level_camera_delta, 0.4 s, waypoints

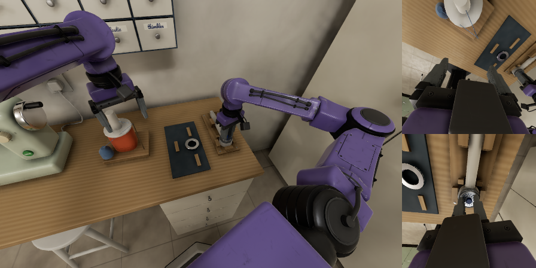R 107 490 432, 0 100 0, 84 0 55, 23. L -217 316 338, 0 100 0, 82 0 57, 94. Camera 554, 0 75 67, 100 0 0

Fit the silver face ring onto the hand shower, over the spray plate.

R458468496500500500523 L500500500
